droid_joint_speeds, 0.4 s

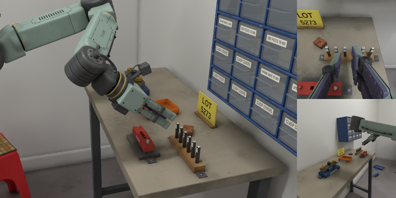R joints 7 107 92 126 125 100 -113, 539 -426 126, 75 -25 -61, -32 -95 0, 19. Torso joints 619. Base. Camera 22 -990 508, 58 71 -40, 78 -62 3

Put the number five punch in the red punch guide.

[0.18, -0.14, 0.06, -0.61, -0.07, -0.28, 0.36, 0.90, 0.000, 0.000, 0.000, 0.000]
